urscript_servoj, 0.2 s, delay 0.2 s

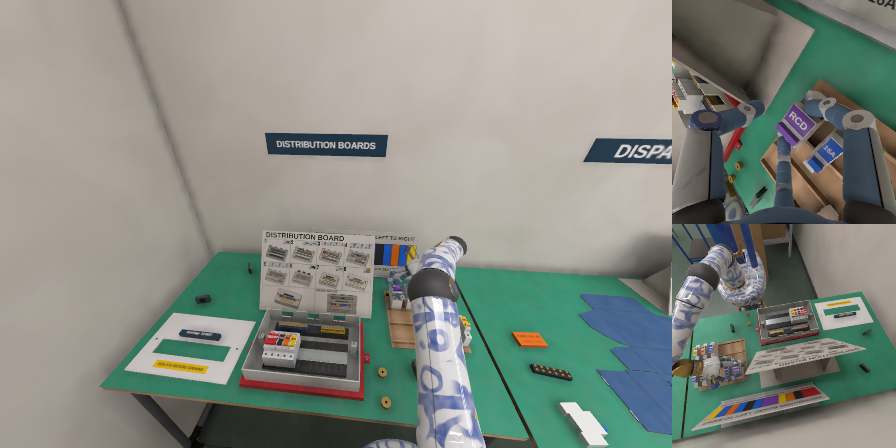R joints -2 63 -42 58 72 96 51, 647 -16 90, 1 65 -76, 1 -76 -65, 52, tips 0 -34 146, 30 17 146, -30 17 146. Torso joints 521. Base. Camera 30 158 719, 86 6 -51, 7 -100 0
servoj([-0.0270, 1.1036, -0.7344, 1.0097, 1.2540, 1.6712, 0.8860])
rq_move(161)
set_thumb([0.000, -0.034, 0.146])
set_index([0.030, 0.017, 0.146])
set_middle([-0.030, 0.017, 0.146])
set_torso([0.521])
set_base([0.000, 0.000, 0.0000])

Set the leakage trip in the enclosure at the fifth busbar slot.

rq_move(188)
set_thumb([0.000, -0.026, 0.144])
set_index([0.021, 0.012, 0.144])
set_middle([-0.020, 0.012, 0.144])
set_base([0.000, 0.000, -0.0001])
